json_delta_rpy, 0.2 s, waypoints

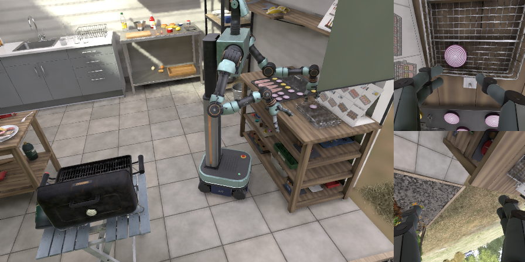R 429 -300 960, 57 0 -82, 46 83 32, 126, tips 0 -75 146, 12 74 147, -12 74 147. L 632 211 880, 12 6 -99, -89 -44 -13, 55, tips 0 37 145, 12 -35 147, -12 -36 147. Base. Camera 339 -1704 1870, -27 77 -58, 95 29 -6

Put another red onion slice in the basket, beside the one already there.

{"right": {"position": {"x": 0.0, "y": 0.4, "z": 0.2}, "rotation": {"roll": -0.1, "pitch": 0.0, "yaw": 0.0}, "thumb": {"thumb_x": 0.0, "thumb_y": 0.1, "thumb_z": 0.0}, "index": {"index_x": 0.0, "index_y": -0.1, "index_z": 0.0}, "middle": {"middle_x": 0.0, "middle_y": -0.1, "middle_z": 0.0}}, "left": {"position": {"x": -47.1, "y": 30.9, "z": 5.1}, "rotation": {"roll": -0.6, "pitch": 2.2, "yaw": -7.0}, "thumb": {"thumb_x": 0.0, "thumb_y": -0.6, "thumb_z": 0.0}, "index": {"index_x": 0.0, "index_y": -0.4, "index_z": 0.0}, "middle": {"middle_x": 0.0, "middle_y": -0.4, "middle_z": 0.0}}, "base": {"forward": 0.1, "left": 0.0, "turn_left": 0.0}}
